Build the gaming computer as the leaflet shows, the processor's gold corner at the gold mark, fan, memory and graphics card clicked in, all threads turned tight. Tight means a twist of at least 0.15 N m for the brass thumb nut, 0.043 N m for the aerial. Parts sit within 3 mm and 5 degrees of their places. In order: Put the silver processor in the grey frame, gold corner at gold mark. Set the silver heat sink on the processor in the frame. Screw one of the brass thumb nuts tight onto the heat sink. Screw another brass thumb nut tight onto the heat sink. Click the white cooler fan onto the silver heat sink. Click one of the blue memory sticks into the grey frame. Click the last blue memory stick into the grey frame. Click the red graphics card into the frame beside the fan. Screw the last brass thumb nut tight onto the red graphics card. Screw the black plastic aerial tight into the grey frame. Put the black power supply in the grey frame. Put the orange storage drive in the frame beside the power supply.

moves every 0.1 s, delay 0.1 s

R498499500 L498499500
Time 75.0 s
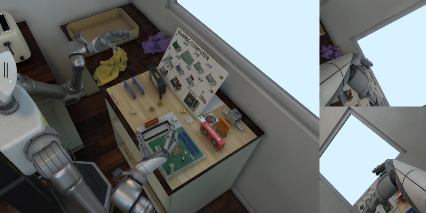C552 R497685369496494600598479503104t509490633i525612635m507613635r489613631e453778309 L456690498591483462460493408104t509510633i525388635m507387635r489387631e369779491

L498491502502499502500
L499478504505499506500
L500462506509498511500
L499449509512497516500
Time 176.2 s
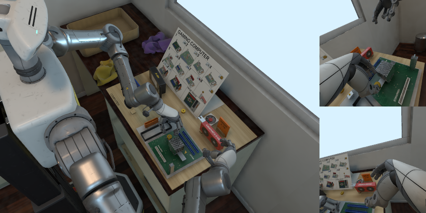C552 R555720375471565571593500538063t512511634i525590635m507590635r489543571e507666253 L513750411499597475400500504033t515474634i526424635m507425636r489456571e440684498

R499484501e501483502 L499484501e500481498
R499491500 L499492500e500490498
Le500497499
hold
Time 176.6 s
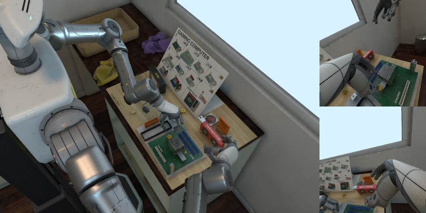C552 R555716375471565571593500538063t512511634i525590635m507590635r489543571e507662254 L513746411499597475400500504032t515474634i526425635m507425636r489456571e440679498

hold
Rt500499500i500501500m500499500
Rt499495501i498507501m499489497
Rt498487501i495514501m498469480
Rt497483500i493518499m499462460
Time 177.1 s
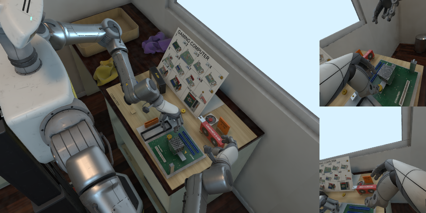C552 R555716375471565571593500538065t512508634i524596636m506582633r489543571e507662254 L513746411499597475400500504032t515474634i526425635m507425636r489456571e440679498

Rt498485499i494513498m501474455
Ri496507498m501489472
Ri498502499
Rm501499494
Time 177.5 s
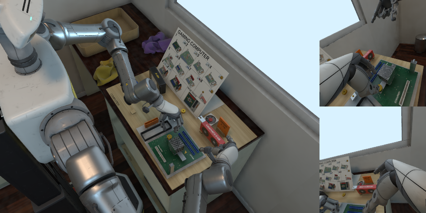C552 R555716375471565571593500538073t509491633i517612634m506548585r489543571e507662254 L513746411499597475400500504032t515474634i526425635m507425636r489456571e440679498

Rt500499500
hold
hold
hold
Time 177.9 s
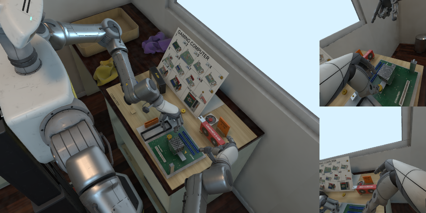C552 R555716375471565571593500538074t509490633i516612634m507547581r489543571e507662254 L513746411499597475400500504032t515474634i526425635m507425636r489456571e440679498

R493504510498499499500t500501500i500496501 L496489506499498500500
R487509521497499498500t501504501i500491502 L492480515497496500500
R480514532495499498500t501507501i500489501 L486479532494493499500e472488525
R475519539493498497500t502509500i500489500 L479483546491490499500e454489532
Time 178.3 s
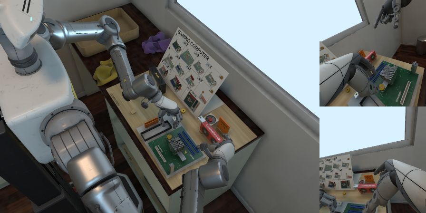C552 R551720382471568568592500539065t509494634i516603636m507547580r489543571e508670258 L511740417501596471400501498032t515474634i526425635m507425636r489456571e434676504

R473521545492497496500t502510500i500490500 L475488555489488499500e440492532
R472523547492498496500t502510500i500490500 L473492558489486499500e435493527
R472524547492498497500t502510500i500490500 L473496558489486499500e432493522
R472524546492498496500t502510500i500490500 L473498558489486498500e432493516
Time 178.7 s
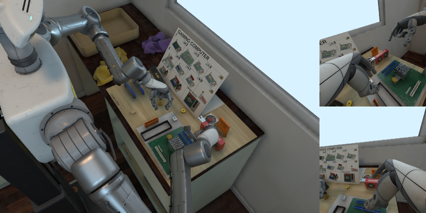C552 R540730401473577558591500542045t511507634i516590636m507547580r489543571e512688274 L501736441510590457402500479032t515474634i526425635m507425636r489456571e407673516

R472523546492497496500t502510500i500490500 L473498558489486497500e432493510
R471523546492497496500t502510500i500495500 L473499559489486496500e434492505
R471523546492498496500t501505500 L473499559489486495500e437492500
R472524547492498496500t500510499i501487498m500500498r500500499 L472499559489485495500
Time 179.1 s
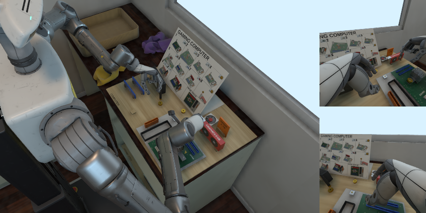C552 R528741421475584548589500546029t513519634i516581636m507547580r489543571e512703296 L490735465524582447409501460032t515474634i526425635m507425636r489456571e379669518

R472523547492498496500t500497500i500498500m499500500r500501500 L472499558489485495500
R472523545493498495500t500499500r500501500e494520557 L473500557490486494500
R472524545493498495500t500501501m500500501r500500501e493516557 L474500555491486494500
R473524545493497496500e490513558 L475500550492487494500
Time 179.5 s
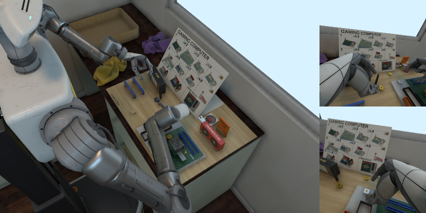C552 R517752441479590537587500548027t514520634i517579636m506547580r489544571e510712320 L480734489541571443419500442032t515474634i526425635m507425636r489456571e357669513

R473524545492497496500e486510559 L480499540494489495500
R473523545493498495500t500501500e484506558 L485500529495492496500
R475521541494498495500e484503554 L492500515497495497500
R478519535494498496500e484501547
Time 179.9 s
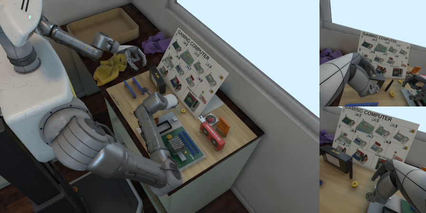C552 R506763460484595526585500552024t514523634i517579636m507547580r489543572e503715344 L474733503551564443426500433032t515474634i526425635m507425636r489456571e348671508

R484513525496499498500e486500535
R490508516498499498500e490499523
R495504506499500499500e495499512 L500499498
R498500501
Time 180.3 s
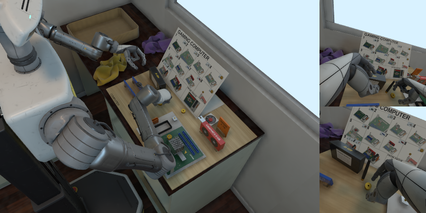C552 R501767468486597521585500553024t514523634i517579636m507547580r489543572e499715355 L474733503552564443426500433032t515474634i526425635m507425636r489456571e347672508

hold
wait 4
R501499497 L501498497
hold
hold
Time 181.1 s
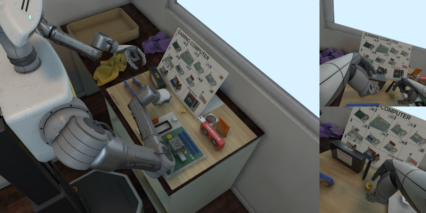C552 R501767467486597522585500553024t514523634i517579636m507547580r489543572e499715354 L474733502552564443426500433032t515474634i526425635m507425636r489456571e348672508

hold
R501506501
R502512504
R502512505
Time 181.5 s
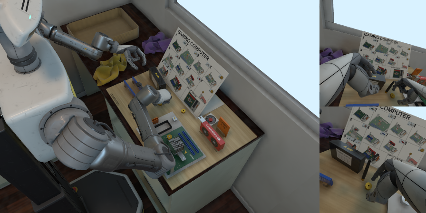C552 R502769468486597522585500553024t514523634i517579636m507547580r489543572e498715356 L474733502552564443426500432032t515474634i526425635m507425636r489456571e348672508

R502509504
R502505501
hold
hold
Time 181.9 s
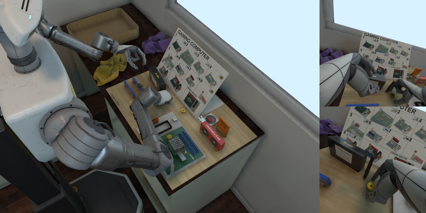C552 R502773470486597522585500553024t514523634i517579636m507547580r489543572e497715357 L474733502552564443426500432032t515474634i526425635m507425636r489456571e348672508

hold
Rt501504500i500496500
Rt501506500i500494500
hold
Rt501505500i500494500
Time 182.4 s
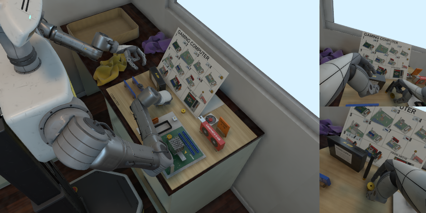C552 R502773470486597522585500553017t515528634i517574636m507547580r489543572e497715357 L474733502552564443426500432032t515474634i526425635m507425636r489456571e348672508

Rt501505500i500494500
Ri500494500
Rt501504500i500494500
Rt500504499i500495499r500500499
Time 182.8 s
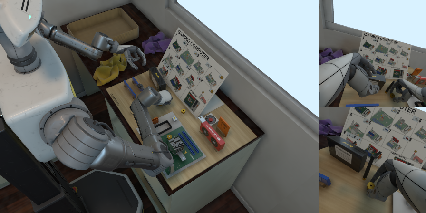C552 R502773470486597522585500553011t515531635i517569636m507547580r489543572e497715357 L474733502552564443426500432032t515474634i526425635m507425636r489456571e348672508

Rt501510497i501489496m500500497r500500497
Rt502517495i503484494
Rt502518494i503484494m500500496r500500497
Rt502518495i503484495m500500497r500500497
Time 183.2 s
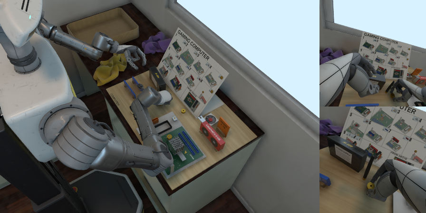C552 R502773470486597522585500553008t516533634i517567635m507548577r489544569e497715357 L474733502552564443426500432032t515474634i526425635m507425636r489456571e348672508

Rt501518495m500500497r500500497
Rt501517495m500500497r500500497
Rt501517495m500500497r500501497
R500494497t501517495m500500497r500501497
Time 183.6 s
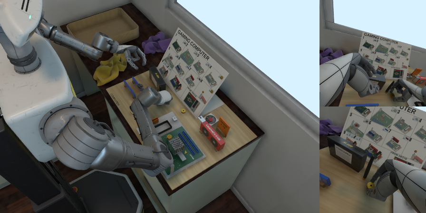C552 R502773470486597522585500553008t516533634i518568636m507548573r489544565e497715357 L474733502552564443426500432032t515474634i526425635m507425636r489456571e348672508

R501484493t501517495m500500497r500501497
R505478481t501517495i501482494m500500497r500501497e514497483
R510477466t502517495m500500497e519498469
R514479454t501517495m500501498r500501499e519498458
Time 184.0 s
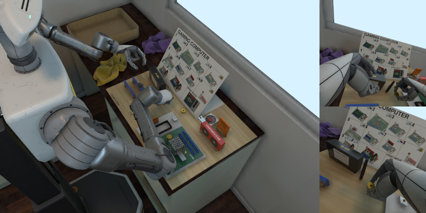C552 R505765462487597522585500553008t516533634i516568635m507548569r489545561e502714349 L474733502552564443426500433032t515474634i526425635m507425636r489456571e348672508

R516480448500500501500t501517494i503483494r500501499e518497452
R516481446500501501500t501517494m500501499e517494449
R516484445t501517495e515492448
R516484445500500500500t501517495e513489447
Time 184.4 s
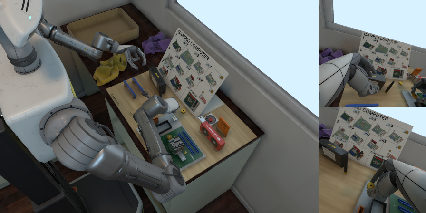C552 R511757441486596523586500552009t516533634i517567635m507549568r489546560e509713327 L474733502552564443426500433032t515474634i526425635m507425636r489456571e348672508

R516484444t501517495e511486446
R517484444500501501500t501517495e510482446
R517485444t501517495e508479446
R517486444t501517495e506475445
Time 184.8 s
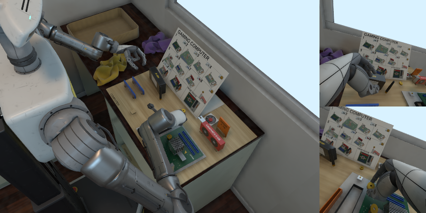C552 R519750418486596524586500551009t516533634i517567635m507549568r489546560e513706304 L474733502552564443426500433032t515474634i526425635m507425636r489456571e348672508

R516488444t501517495e503471445
R517491444t501517495e500468445
R517497443t501517495e495467446
R515508450500501501500t501517495e491474455
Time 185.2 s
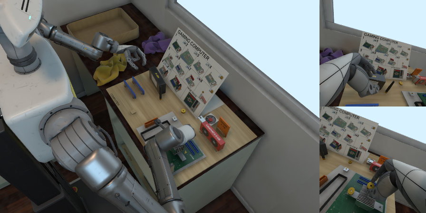C552 R526747394486596523586500551009t516533634i517567635m507549568r489546560e512693280 L474733502552564443426500433032t515474634i526425635m507425636r489456571e348672508

R510521463t501517495e487487470
R506527477t501517495e488498485
R503524490t501517495e491505496
R501516497t501517495
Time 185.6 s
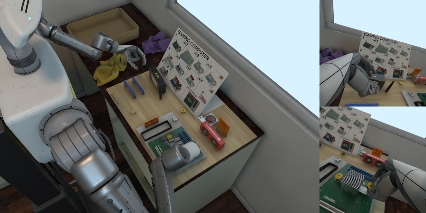C552 R529757383485596524586501551009t516533634i517567635m507549568r489546560e507690272 L474733502552564443426500432032t515474634i526425635m507425636r489456571e348672508

R499507499t501517495
Rt501517495
Rt501517495
Rt501517495
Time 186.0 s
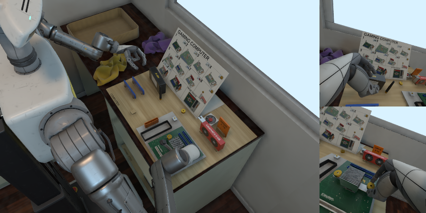C552 R529759383485596523586501550009t516533634i517567635m507549568r489546560e506691272 L475733502552564443426500432032t515474634i526425635m507425636r489456571e348672508

Rt501517495
Rt501517495
Rt501517495
Rt501517495
Rt501517495
Rt501517495
R500501500t501517495
R500503500501500500500t501517495
R499504500t501517495
R499504499t500517495
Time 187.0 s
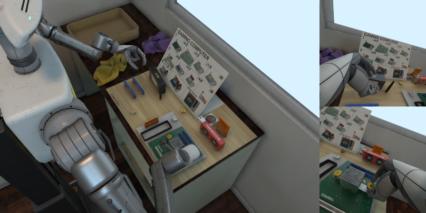C552 R529759384485596524586501551009t516533634i517567635m507549568r489546560e506692272 L475733502552564443426500432032t515474634i526425635m507425636r489456571e348672508

R499504499t500517495
R500504499t500517495
R500504499t500517495
R499504499t500518495
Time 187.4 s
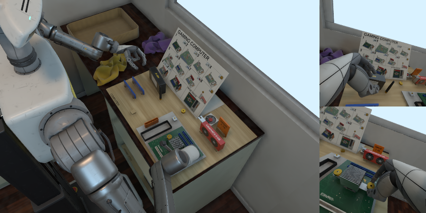C552 R529761384485596524586501550009t516533634i517567635m507549568r489546560e505693273 L475733502552564443426500432032t515474634i526425635m507425636r489456571e348672508

R499504499t500518495
R499504499t500518495
Rt500517495
R499502499t500517495
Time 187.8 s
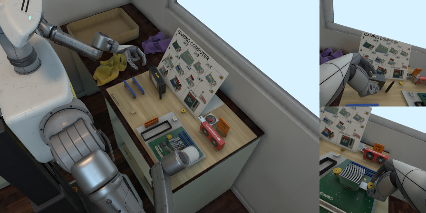C552 R529763384485596524586501550009t516533634i517567635m507549568r489546560e504694273 L474733502552564443426500432032t515474634i526425635m507425636r489456571e348672508

R500499499t500517495
Rt500517495
Rt500517495
R499500499t500517495
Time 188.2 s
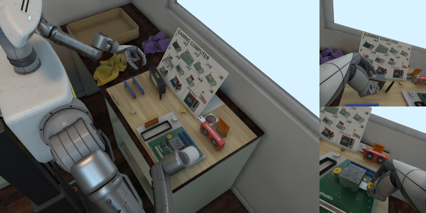C552 R529763384485596524586501550009t516533634i517567635m507549568r489546560e505694273 L475733502552564443426500432032t515474634i526425635m507425636r489456571e348672508

Rt500518495
Rt500517495
Rt500509498i501491498
Rt500499500i500499500
Ri500501500
hold
Rt500499500i500500499
Ri500501500
Rt499497500i500503500
Ri500503500
Ri500501500m500499502r500499502
